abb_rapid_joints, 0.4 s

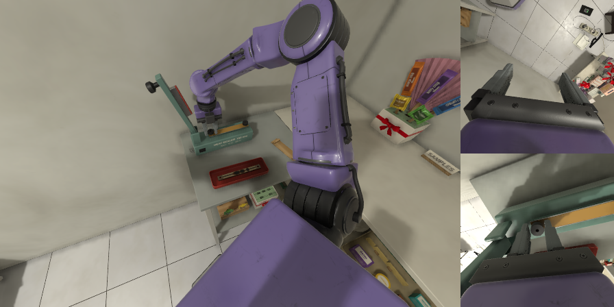R joints 145 30 7 97 -20 -63 -123, 519 -352 89, 0 0 -100, -48 -88 0, 31. L joints 158 -14 -40 93 53 -95 -12, 459 401 302, 0 0 -100, 0 100 0, 94. Torso joints 673. Head -45 52. Camera 103 -53 582, 43 -44 -79, -71 -71 0
T_ROB_R: MoveAbsJ [145.1,30.2,6.6,96.5,-19.6,-62.5,-122.9], vmax, fine, tool0;
T_ROB_R: g_MoveTo 30.7;
T_ROB_L: MoveAbsJ [158.4,-13.9,-39.9,92.9,53.2,-95.0,-11.6], vmax, fine, tool0;
T_ROB_L: g_MoveTo 94.0;
Set_torso [673.0];
Set_head [-45.0,52.1];

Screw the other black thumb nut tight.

T_ROB_R: MoveAbsJ [145.5,22.2,0.1,96.4,-8.5,-58.3,-96.2], vmax, fine, tool0;
T_ROB_R: g_MoveTo 15.7;
T_ROB_L: MoveAbsJ [158.3,-13.9,-39.9,92.9,53.2,-95.0,-11.6], vmax, fine, tool0;
Set_head [-44.9,52.1];
